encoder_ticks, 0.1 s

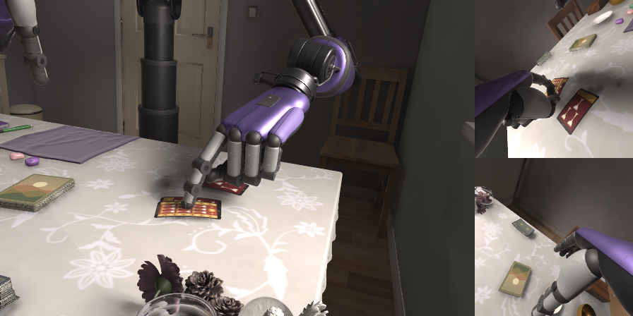R joints 46 -2 -51 96 4 -102 52, 747 79 963, 0 0 -100, 100 0 0, 168, tips 26 -18 216, 37 182 218, 7 183 219, -22 184 213, -49 181 180. L joints -15 33 9 117 46 -57 -17, 584 495 752, 14 -5 -99, -92 37 -15, 0, tips 58 -136 166, 51 -194 212, 9 -71 112, -17 -66 103, -38 -66 96. Torso joints 543. Camera 1281 697 1079, -91 -27 -32, -31 95 7
2573,2023,1466,3144,2098,883,2641,168,26,-18,216,37,182,218,7,183,219,-22,184,213,-49,181,180,1877,2421,2150,3382,2573,1404,1858,0,58,-136,166,51,-194,212,9,-71,112,-17,-66,103,-38,-66,96,543

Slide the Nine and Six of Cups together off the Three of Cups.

2574,2023,1467,3142,2099,882,2640,168,26,-18,216,37,182,218,7,183,219,-22,184,213,-49,181,180,1926,2460,2128,3322,2656,1401,1789,0,58,-136,166,51,-192,213,9,-70,112,-17,-66,103,-38,-66,96,543
